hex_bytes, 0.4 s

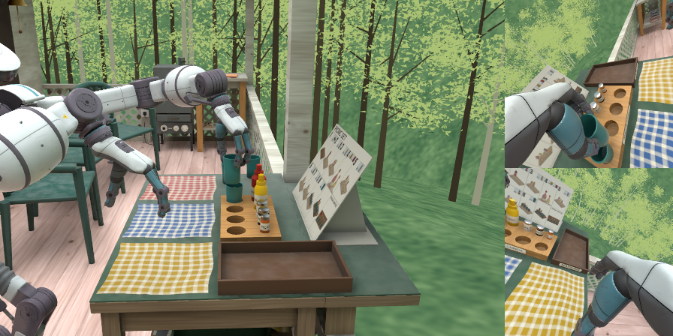R -272 435 1043, 0 100 0, 97 0 -26, 119, tips 21 -14 152, 30 130 154, 6 130 155. L -60 436 1424, -2 100 1, -74 -2 67, 49, tips 21 -23 153, 33 -92 155, 9 -93 154. Base. Camera 633, 0 31 95, 100 -1 0

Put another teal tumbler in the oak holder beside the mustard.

80080080080080080000080080080080080080080080080092F66D9B87F07FE81EB7A800800800800800800800800800800800800
